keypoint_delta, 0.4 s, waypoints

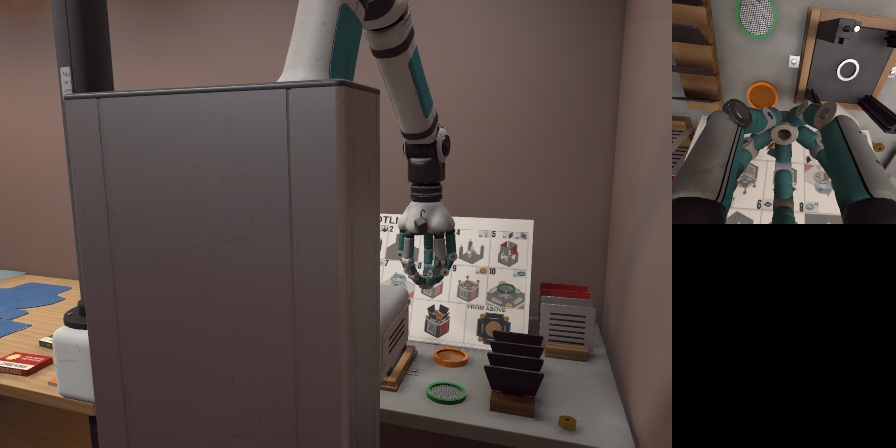R 171 274 981, 1 100 0, -36 0 93, 21, tips 0 -18 146, 17 -5 146, 11 15 146, -12 15 146, -18 -6 146. Base. Camera 1262, 0 17 99, 100 1 0

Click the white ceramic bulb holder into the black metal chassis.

R402533510491501513506501487t500520488i474509481m481478482r518476481l529507480 B500500500
